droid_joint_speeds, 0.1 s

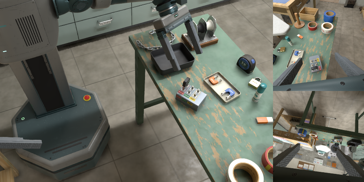R joints 58 3 -3 95 72 -108 146, 670 -18 287, 14 88 -46, -99 10 -10, 128. L joints -17 77 50 142 71 -99 -120, 443 517 223, 62 19 -76, 38 -92 8, 114. Torso joints 585. Camera 979 105 905, -56 23 -80, 38 92 0

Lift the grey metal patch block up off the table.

[0.00, 0.00, 0.00, 0.01, 0.00, 0.00, 0.00, 0.00, -0.26, -0.01, -0.47, 0.00, -0.59, 0.14, 0.31, 0.11, 0.001]
